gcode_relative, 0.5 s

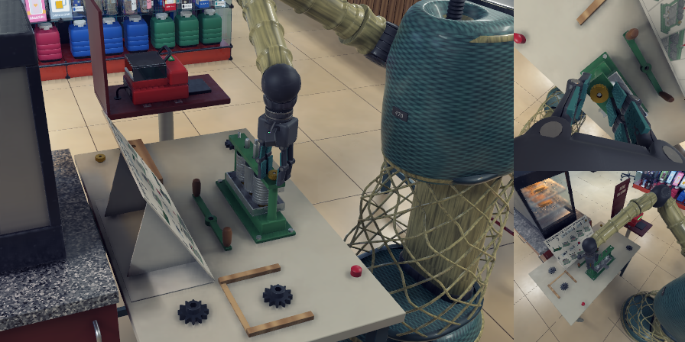R 706 95 179, 0 -1 -100, 42 -91 1, 39. Base. Camera 1485 1159 969, -48 -71 -51, -84 54 4

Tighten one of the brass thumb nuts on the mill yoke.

G91 G1 X-0.2 Y0.2 Z0.2 A0.4 B0.4 C57.7 S38.8
